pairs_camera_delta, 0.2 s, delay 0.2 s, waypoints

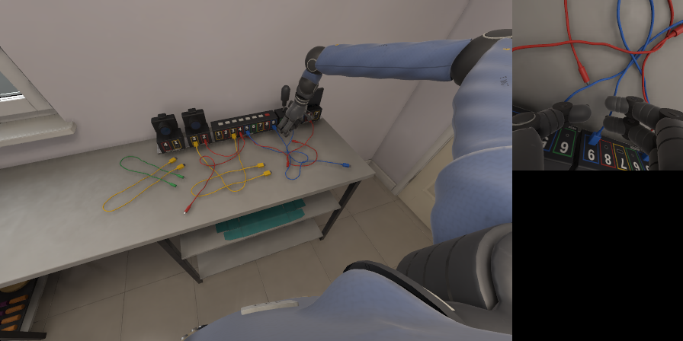R 162 -197 1002, -18 57 81, -72 48 -50, 16, tips 0 -20 158, 15 19 160, -15 19 160. Base. Head -19 49. Camera 694, 0 -66 -76

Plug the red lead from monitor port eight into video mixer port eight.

position x=+49 y=+19 z=+6 rotation rx=-1.0 ry=-9.0 rz=-22.6 grip=+1 thumb thumb_x=+0 thumb_y=+0 thumb_z=+1 index index_x=+0 index_y=+0 index_z=+0 middle middle_x=+0 middle_y=+0 middle_z=+0 | base forward=+0 left=+0 turn_left=+0.0 | head pan=+0.3 tilt=+0.0
